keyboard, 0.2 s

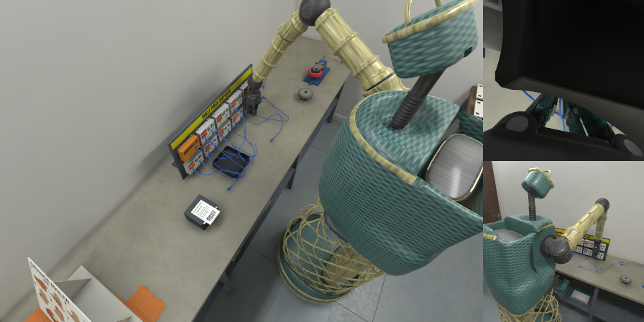R 28 1056 1163, -7 100 5, 54 -1 84, 11. Base. Camera 1912, -3 81 59, 100 4 0

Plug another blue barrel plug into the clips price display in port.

> d5 s3 x11
